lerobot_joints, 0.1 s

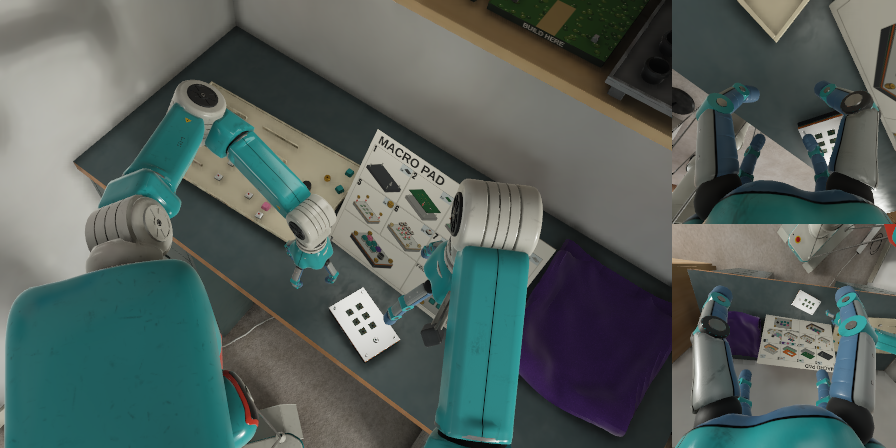R joints 122 17 -60 51 109 -115 -21, 419 35 559, 0 0 -100, -1 100 0, 126, tips 0 -73 123, 72 0 123, 0 72 123, -72 0 123. L joints 31 71 -54 126 -117 80 100, 320 330 90, 1 1 -100, 76 65 1, 79, tips 0 50 124, 43 0 123, 0 -42 123, -43 0 124. Torso joints 473. Base. Camera 194 -184 1245, 15 46 -88, 97 -25 4
{"right_j1.pos": 122.0, "right_j2.pos": 16.9, "right_j3.pos": -59.9, "right_j4.pos": 51.4, "right_j5.pos": 108.7, "right_j6.pos": -115.2, "right_j7.pos": -21.3, "right_grip.pos": 100, "right_thumb_x.pos": 0.0, "right_thumb_y.pos": -72.6, "right_thumb_z.pos": 123.2, "right_index_x.pos": 72.4, "right_index_y.pos": 0.0, "right_index_z.pos": 123.3, "right_middle_x.pos": 0.0, "right_middle_y.pos": 72.4, "right_middle_z.pos": 123.3, "right_ring_x.pos": -72.4, "right_ring_y.pos": 0.0, "right_ring_z.pos": 123.3, "left_j1.pos": 31.3, "left_j2.pos": 70.8, "left_j3.pos": -54.2, "left_j4.pos": 125.8, "left_j5.pos": -117.1, "left_j6.pos": 80.0, "left_j7.pos": 100.4, "left_grip.pos": 62, "left_thumb_x.pos": 0.0, "left_thumb_y.pos": 49.8, "left_thumb_z.pos": 123.5, "left_index_x.pos": 42.8, "left_index_y.pos": 0.0, "left_index_z.pos": 123.4, "left_middle_x.pos": 0.0, "left_middle_y.pos": -42.4, "left_middle_z.pos": 123.4, "left_ring_x.pos": -42.8, "left_ring_y.pos": 0.0, "left_ring_z.pos": 123.5, "t1.pos": 472.7, "forward.pos": 0.0, "left.pos": 0.0, "turn_left.pos": 0.0}

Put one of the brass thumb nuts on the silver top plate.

{"right_j1.pos": 121.9, "right_j2.pos": 16.9, "right_j3.pos": -59.9, "right_j4.pos": 51.6, "right_j5.pos": 108.7, "right_j6.pos": -115.1, "right_j7.pos": -21.2, "right_grip.pos": 100, "right_thumb_x.pos": 0.0, "right_thumb_y.pos": -72.5, "right_thumb_z.pos": 123.2, "right_index_x.pos": 72.3, "right_index_y.pos": 0.0, "right_index_z.pos": 123.3, "right_middle_x.pos": 0.0, "right_middle_y.pos": 72.3, "right_middle_z.pos": 123.3, "right_ring_x.pos": -72.3, "right_ring_y.pos": 0.0, "right_ring_z.pos": 123.3, "left_j1.pos": 24.0, "left_j2.pos": 82.4, "left_j3.pos": -52.3, "left_j4.pos": 128.0, "left_j5.pos": -114.5, "left_j6.pos": 71.0, "left_j7.pos": 102.3, "left_grip.pos": 48, "left_thumb_x.pos": 0.0, "left_thumb_y.pos": 40.8, "left_thumb_z.pos": 123.5, "left_index_x.pos": 30.8, "left_index_y.pos": 0.0, "left_index_z.pos": 123.4, "left_middle_x.pos": 0.0, "left_middle_y.pos": -30.3, "left_middle_z.pos": 123.4, "left_ring_x.pos": -30.8, "left_ring_y.pos": 0.0, "left_ring_z.pos": 123.5, "t1.pos": 473.3, "forward.pos": 0.0, "left.pos": 0.0, "turn_left.pos": 0.0}
